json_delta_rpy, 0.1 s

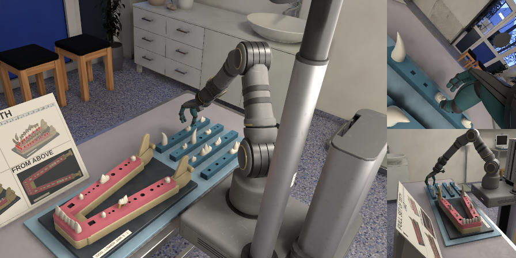R 486 -223 879, 0 0 -100, 100 0 0, 30, tips 13 18 105, 20 61 106, 6 61 105. Base. Camera -247 708 1608, 51 -67 -54, -77 -64 7

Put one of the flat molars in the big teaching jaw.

{"arm": {"position": {"x": 0.0, "y": -0.1, "z": -5.6}, "grip": 0.36, "thumb": {"thumb_x": -0.4, "thumb_y": 2.0, "thumb_z": 0.0}, "index": {"index_x": 0.0, "index_y": -2.0, "index_z": 0.0}, "middle": {"middle_x": 0.0, "middle_y": -1.5, "middle_z": 0.0}}}
